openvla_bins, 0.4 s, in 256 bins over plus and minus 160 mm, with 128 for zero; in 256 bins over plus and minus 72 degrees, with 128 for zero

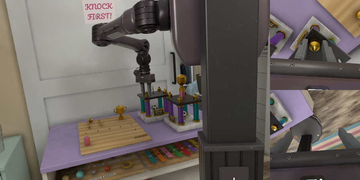R 504 -150 1087, 9 97 20, 99 -7 -14, 110. L 69 25 1263, 9 97 21, -77 -6 63, 33. Base. Camera 459, -9 -97 -21

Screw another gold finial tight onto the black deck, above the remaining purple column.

128 128 128 128 128 128 255 129 127 128 128 125 128 30 128 128 128
